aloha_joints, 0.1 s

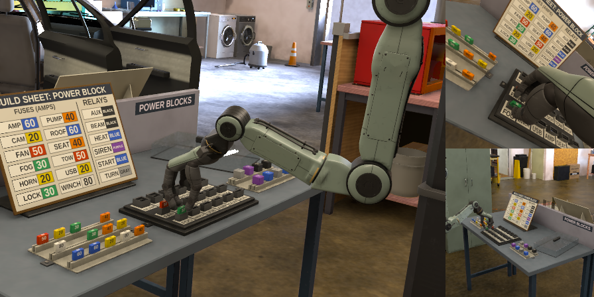R joints -23 -4 116 -14 -77 22, 518 155 60, 1 0 -100, 100 0 1, 24, tips 19 35 148, 31 78 150, 8 78 149, -13 48 79. Torso joints 780. Base. Camera -454 1342 613, 57 -78 -25, -80 -60 8
[-0.404, -0.067, 2.016, -0.243, -1.343, 0.382, 0.21, 0.019, 0.035, 0.148, 0.031, 0.078, 0.150, 0.008, 0.078, 0.149, -0.013, 0.048, 0.079, 0.780, 0.000, 0.000, 0.000]

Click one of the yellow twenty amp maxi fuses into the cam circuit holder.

[-0.442, -0.016, 2.020, -0.262, -1.406, 0.402, 0.21, 0.019, 0.034, 0.148, 0.030, 0.079, 0.150, 0.008, 0.078, 0.149, -0.013, 0.048, 0.080, 0.780, 0.000, 0.000, 0.000]
